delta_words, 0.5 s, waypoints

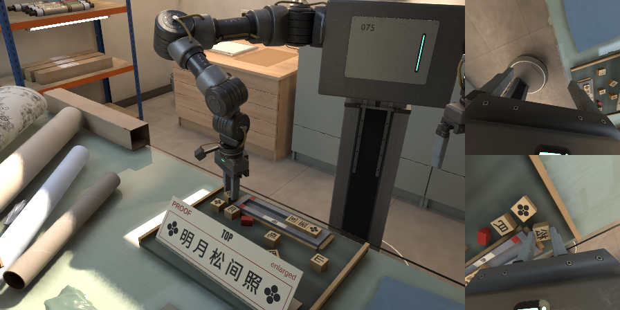R -3 638 963, 0 100 0, -48 0 88, 29. L 485 423 769, 0 100 0, -96 0 -28, 110. Camera 678, 0 48 88, 100 0 0

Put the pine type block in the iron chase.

R up 15 close 9 L right 0
